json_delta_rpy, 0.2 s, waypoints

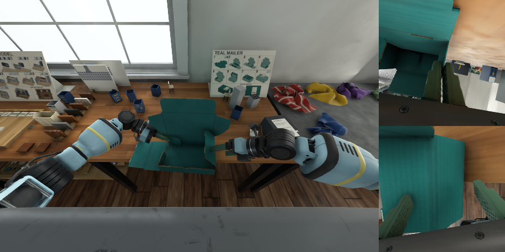R 419 -132 896, 28 64 -72, 13 -76 -63, 88. L 519 104 843, -18 -88 -44, 98 -19 -1, 4. Base. Head 0 50. Camera 165 0 1360, 64 0 -77, 0 -100 0

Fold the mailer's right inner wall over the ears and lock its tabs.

{"right": {"position": {"x": 21.1, "y": 31.4, "z": -15.5}, "rotation": {"roll": -10.2, "pitch": -2.2, "yaw": -3.6}, "grip": 0.52}, "left": {"position": {"x": -1.4, "y": -0.6, "z": -1.0}, "rotation": {"roll": 0.1, "pitch": -0.2, "yaw": -0.4}, "grip": 0.00}, "base": {"forward": 0.0, "left": -0.1, "turn_left": 0.0}}
